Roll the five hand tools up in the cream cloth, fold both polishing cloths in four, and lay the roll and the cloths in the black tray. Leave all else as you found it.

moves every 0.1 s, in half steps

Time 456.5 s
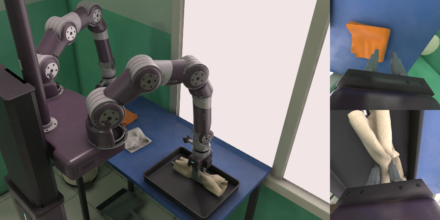C535 R539762501500600501569499573025e524638494 L439751611505600496422507562035e425627595

hold
hold
hold
hold
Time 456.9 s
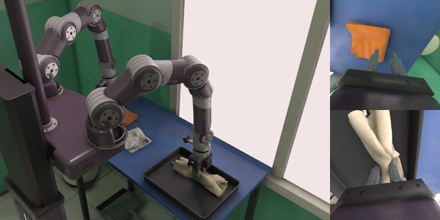C535 R539762501500600501569499573024e524638494 L439751611505600496422507562035e425627595

hold
hold
R499500498500500500540
R499500498500500500540
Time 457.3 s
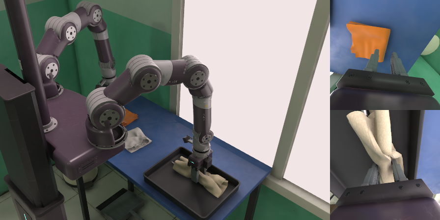C535 R539763501500600501569499573039e524638494 L439751611505600496422507562035e425627595

R499500498500500500527
hold
hold
hold
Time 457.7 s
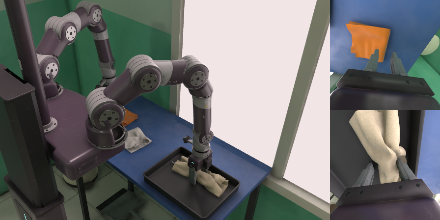C535 R539763500500600501569499573066e524638494 L439751611505600496422507562035e425627595

hold
hold
hold
R498490501
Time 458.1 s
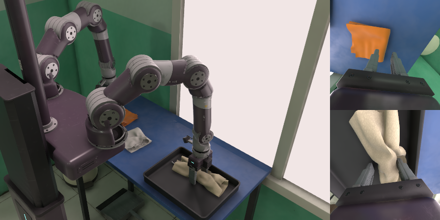C535 R539762500500600501569499573066e524638494 L439751611505600496422506562035e425627595

R498480501498500501503
R497466500
R496454501500500500494
R487450510498500501500
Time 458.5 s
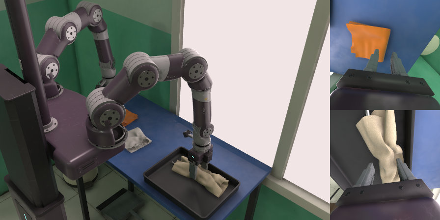C535 R539754501500600500569500573063e522631494 L439751611505600496422506562035e425627595

R476456518497500502489
R467470529495500504500
R460482536497500505490
R458488538497500505500
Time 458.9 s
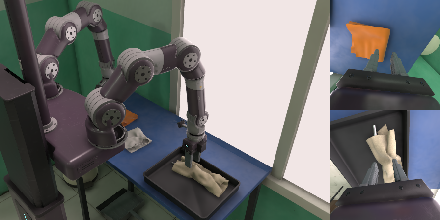C535 R533749507498600497568503573042e517625499 L439751611505600496422506562035e425627595

R457494536497500502494
R456502537498500501500
R456508537501500502494
R457510533
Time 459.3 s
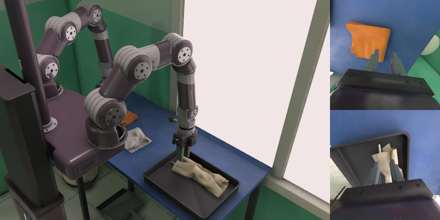C535 R522750516497600496568506573030e511625508 L439751611505600496422506562035e425627595

R461510531
R470506523
R481504515500500500500
hold
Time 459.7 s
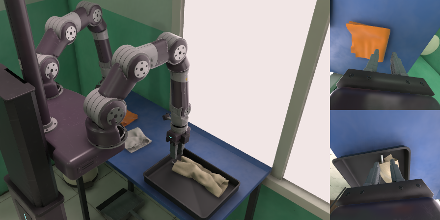C535 R517751521497600495568506573030e507626513 L439751611505600496422507562035e425627595

R497500500500500500497
R499498498
hold
hold
hold
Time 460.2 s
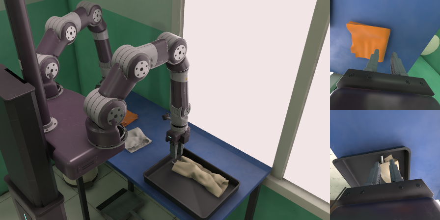C535 R517751521497600495568506573027e507626513 L439751611505600496422507562035e425627595

R498502497500502500500
R496506495502504499497
R493512495502510499500
R491516492502514499500
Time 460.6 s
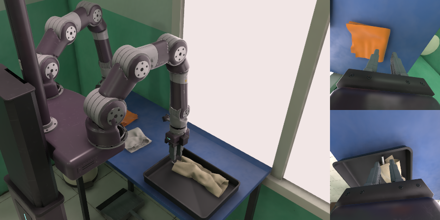C535 R516753521497600496572505569027e507627513 L439751611505600496422507562035e425627595

R490518490502514499500
R490516490502514499500
R492512493502510499500
R495508497502506499497
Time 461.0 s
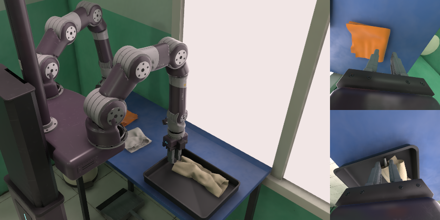C535 R514757519497600497578504562021e508630514 L439751611505600496422507562035e425627595

hold
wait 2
R499500498
hold
R499504498
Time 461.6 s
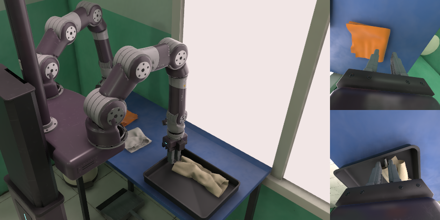C535 R514757519497600498578504562021e508631514 L439751611505600496422507562035e425627595

R499506498
R499508498500502500500
R499510498
R498510497
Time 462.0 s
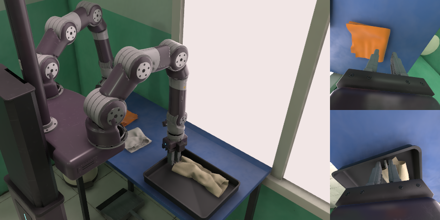C535 R514759519497600497579504561021e509633514 L439751611505600496422507562035e425627595

R498510497
R499510498e495512497 Le501502502
R499508498e492512493 Le502502503
R499506498e496508498
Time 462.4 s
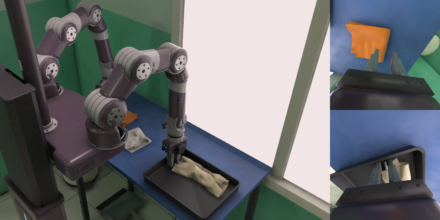C535 R514762519497600497579504561021e508636514 L439751611505600496422507562035e425627595

R499504498e498506497 Le502502503
Re496504498
R499500498
hold
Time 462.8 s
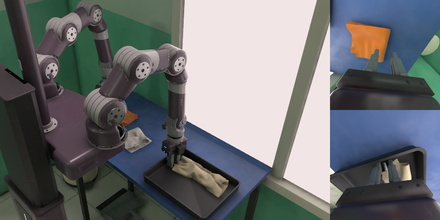C535 R514762519497600498579504561021e507636513 L439751611505600496422507562035e425627595

hold
hold
R499500498500500500495
hold
hold
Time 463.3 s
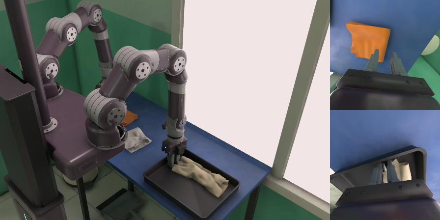C535 R514763519497600498579504561016e507637513 L439751611505600496422507562035e425627595

hold
R502500499500500500495
hold
R500500500500500500497
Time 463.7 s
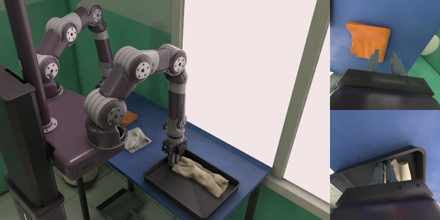C535 R514763519497600497579504561012e508637513 L439751611505600496422507562035e425627595

hold
R499500498500500500497
hold
R499500498
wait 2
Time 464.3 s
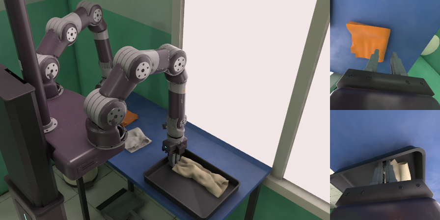C535 R514763519498600497579503561010e507637513 L439751611505600496422507562035e425627595

hold
R499496498
R500490500498500501500
R498482501497500502500
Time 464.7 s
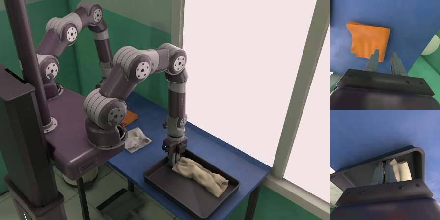C535 R514761519497600497579505561010e507636513 L439751611505600496422507562035e425627595

R498474501495500504500
R497470502497500505500
R497468505497500505500
R494470505495500504500
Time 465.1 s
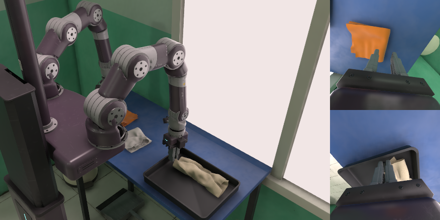C535 R513755520493600494579509561009e506631513 L439751611505600496422507562035e425627595

R494470505495500504500
R490474510
R487478515498500501500
R484484518
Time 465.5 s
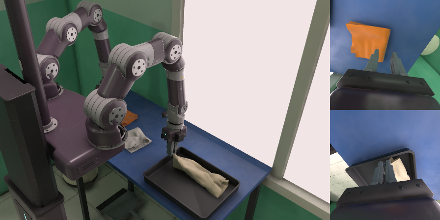C535 R511750523492599492578511561009e503627514 L439751611505600496422507562035e425627595

R482488519498500501497
R480490520
R482492522
R480492520
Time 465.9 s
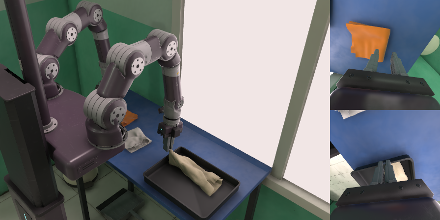C535 R507749528492599491578512561009e499625517 L439751611505600496422507562035e425627595

R482490519
R482490519
R480492520
R480492520
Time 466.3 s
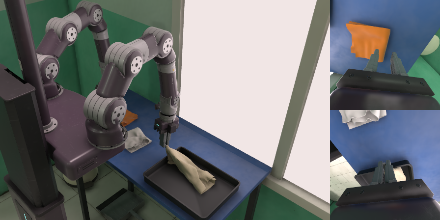C535 R503747533492599491578512561009e496624520 L439751611505600496422507562035e425627595

R482492519
R487492513
R493494508
R497496502
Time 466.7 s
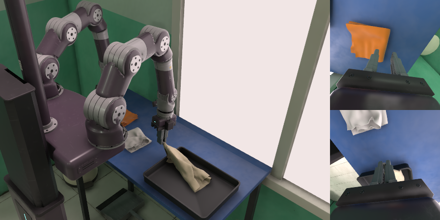C535 R501746536492599491578512561009e493624522 L439751611505600496422507562035e425627595

hold
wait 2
R500500497
R502502496
R502504493
